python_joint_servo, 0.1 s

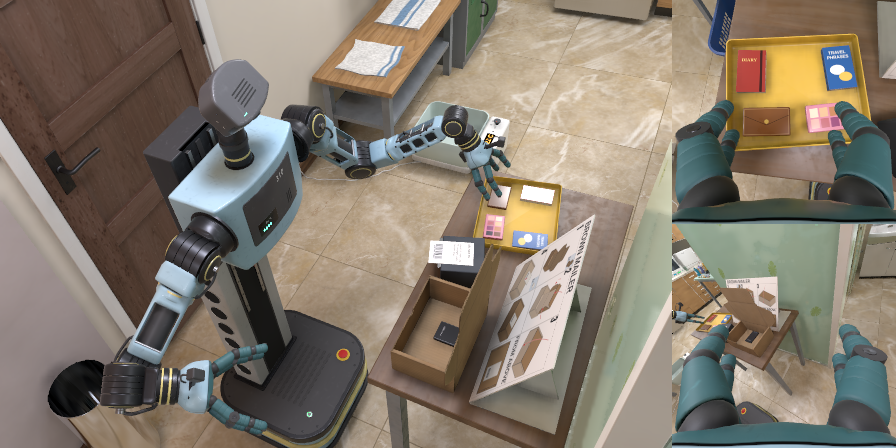R joints -16 53 72 114 112 -90 77, 374 -442 393, 76 53 -37, 47 -85 -24, 112, tips 19 -66 131, 19 66 131, -19 66 131, -19 -66 131. L joints 10 29 25 103 32 -89 81, 516 483 108, 57 6 -82, 11 -99 1, 105, tips 19 61 131, 19 -61 131, -19 -61 131, -19 61 132. Torso joints 682. Base. Camera 824 -773 1348, -39 55 -74, 88 46 -11
right.servo_j([-0.282, 0.933, 1.250, 1.984, 1.948, -1.565, 1.350])
right.gripper.move(0.112)
right.move_thumb(0.019, -0.066, 0.131)
right.move_index(0.019, 0.066, 0.131)
right.move_middle(-0.019, 0.066, 0.131)
right.move_ring(-0.019, -0.066, 0.131)
left.servo_j([0.178, 0.512, 0.428, 1.793, 0.561, -1.547, 1.420])
left.gripper.move(0.105)
left.move_thumb(0.019, 0.061, 0.131)
left.move_index(0.019, -0.061, 0.131)
left.move_middle(-0.019, -0.061, 0.131)
left.move_ring(-0.019, 0.061, 0.132)
torso.move(0.682)
base.move(0.000, 0.000, 0.000)

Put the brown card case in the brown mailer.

left.servo_j([0.185, 0.534, 0.457, 1.679, 0.578, -1.473, 1.345])
left.gripper.move(0.106)
